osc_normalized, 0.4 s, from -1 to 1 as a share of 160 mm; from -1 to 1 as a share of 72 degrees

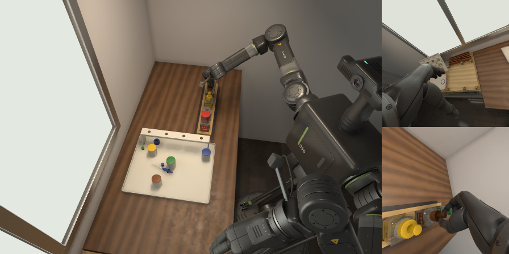R 197 -690 144, -32 -12 -94, 34 -94 1, 6, tips 16 31 124, 17 59 126, 7 45 63, -10 43 56, -22 42 51. L 478 234 561, 0 0 -100, -100 0 0, 96, tips 15 12 123, 21 -106 124, 4 -106 125, -13 -107 122, -28 -104 102. Base. Camera 618 339 1154, -17 -59 -79, -96 28 0

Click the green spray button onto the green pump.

[0.013, 0.004, 0.003, 0.002, 0.001, -0.001, 0.74, -0.004, -0.028, 0.000, -0.007, 0.036, 0.000, 0.000, -0.005, 0.042, 0.001, -0.010, 0.028, 0.000, -0.014, 0.024, 0.002, 0.002, -0.001, 0.000, 0.000, 0.000, -1.00, 0.000, 0.000, 0.000, 0.000, 0.000, 0.000, 0.000, 0.000, 0.000, 0.000, 0.000, 0.000, 0.000, 0.000, 0.000, 0.000, 0.000, 0.000]
